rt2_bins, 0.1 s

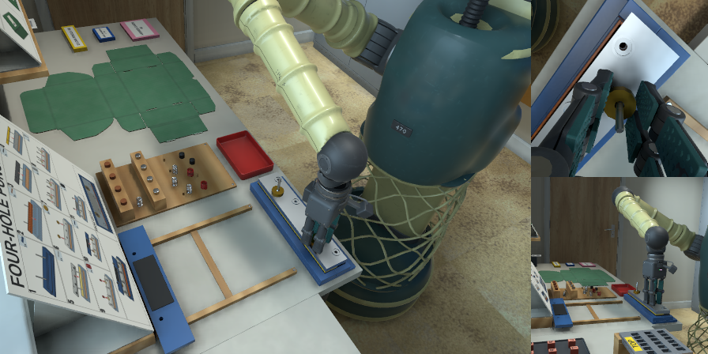R 633 65 70, 0 1 -100, 99 14 0, 25. Base. Camera 1132 301 756, -55 -45 -70, -70 71 11

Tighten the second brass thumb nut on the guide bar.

0 128 128 128 128 128 86 218 128 128 128
